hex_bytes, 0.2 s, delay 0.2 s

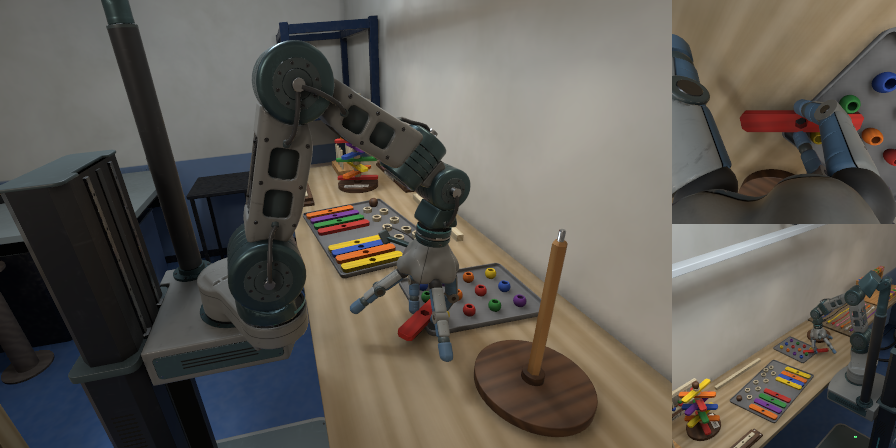R 127 460 558, -12 99 -3, 99 12 9, 140, tips 0 -126 136, 32 0 164, 0 32 164, -130 0 132. Base. Camera 498, -3 42 91, 100 8 0

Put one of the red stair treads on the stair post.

7FF7F579480080080038B800800800800800800800800800800800800800800800
